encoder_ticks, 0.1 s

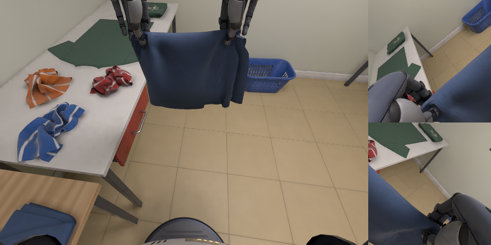R joints 113 38 -79 108 82 -92 62, 511 -103 1202, 0 -1 -100, 99 14 0, 3, tips 17 44 121, 20 62 125, 4 62 125, -12 57 122, -27 58 109. L joints 110 36 -76 108 80 -94 63, 510 99 1203, 0 1 -100, -99 12 0, 3, tips 18 -44 122, 20 -64 126, 4 -61 125, -13 -56 122, -27 -58 109. Torso joints 687. Base. Head 0 53. Camera 125 0 1390, 61 0 -80, 0 -100 0
3330,2477,1154,3273,2982,1006,2748,3,17,44,121,20,62,125,4,62,125,-12,57,122,-27,58,109,3305,2463,1188,3275,2959,974,2767,3,18,-44,122,20,-64,126,4,-61,125,-13,-56,122,-27,-58,109,687,0,0,2048,2047,2648

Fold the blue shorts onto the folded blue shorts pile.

3331,2477,1154,3273,2982,1005,2749,0,19,64,111,20,45,119,4,55,122,-12,56,122,-27,59,109,3305,2465,1189,3277,2960,972,2767,0,19,-66,111,20,-44,119,5,-55,122,-13,-56,122,-27,-58,109,687,0,0,2120,2047,2649
